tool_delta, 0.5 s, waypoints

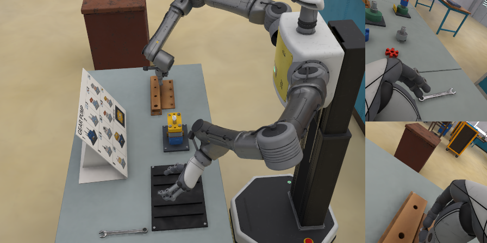R -150 1235 1695, -6 100 4, -7 -5 100, 0, tips 18 40 122, 19 63 124, 7 48 73, -11 44 65. L -98 1122 950, -78 59 23, 13 -21 97, 68, tips 12 -9 134, 26 -93 135, 7 -93 135, -11 -44 71. Base. Camera 1279, -2 66 75, 100 3 0

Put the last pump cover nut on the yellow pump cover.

R486317417496506529501t500503499i501495498m500500499r500501498 L500499500500500500501t500500500i500500500m500499500r500500499 B500500500
